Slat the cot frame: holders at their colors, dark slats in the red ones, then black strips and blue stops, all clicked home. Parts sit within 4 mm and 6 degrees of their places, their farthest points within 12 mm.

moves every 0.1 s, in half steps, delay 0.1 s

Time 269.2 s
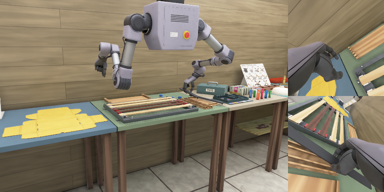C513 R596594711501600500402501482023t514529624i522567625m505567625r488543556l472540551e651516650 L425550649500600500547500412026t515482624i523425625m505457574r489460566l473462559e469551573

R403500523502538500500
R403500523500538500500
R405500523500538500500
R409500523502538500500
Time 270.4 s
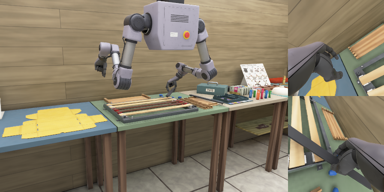C513 R562594719501600501404500529023t514529624i522567625m505567625r488543556l472540551e618545640 L425550649500600500547500412026t515482624i523425625m505457574r489460566l473462559e468551573

B494510516
B489518528
B484525539
B479532550
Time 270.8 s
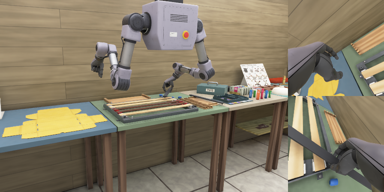C513 R552594715501600501403500523023t514529624i522567625m505567625r488543556l472540551e614545640 L419550637500600501552500415026t515482624i523425625m505457574r489460566l473462559e467551566

B476537559
B473542566
B470545571
B467548576
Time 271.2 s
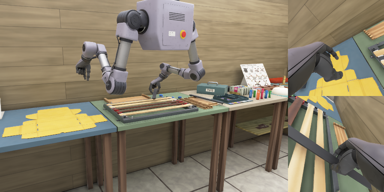C513 R520594697500600501400500505023t514529624i522567625m505567625r488543556l472540551e596545635 L403550597500600501567501425026t515482624i523425625m505457574r489460566l473462559e463551537

B466549580
B466550582
B467549579
B467547577
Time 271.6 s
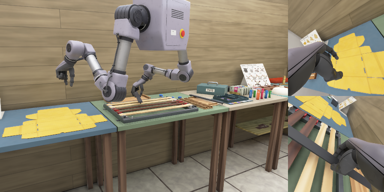C513 R484594667500600501402501482023t514529624i522567625m505567625r488543556l472540551e573545624 L394550542500600501582501443026t515482624i523425625m505457574r489460566l473462559e467551498

Rt508541480 B469545573
B472541566
B477536557
R500498504500500502500 B480531550
